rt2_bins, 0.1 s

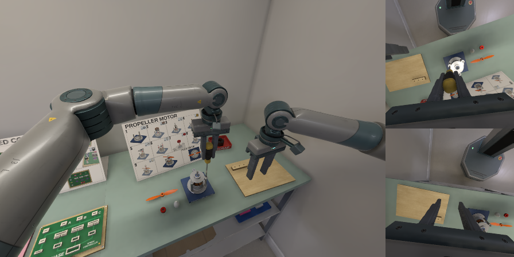R 467 -343 188, 0 0 -100, -17 99 0, 56. L 562 -171 229, 1 0 -100, 0 100 0, 29. Base. Camera 142 -21 667, 80 -17 -57, -20 -98 0

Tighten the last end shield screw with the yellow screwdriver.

0 128 128 128 128 128 128 144 128 128 130 128 128 141 218 128 128 128
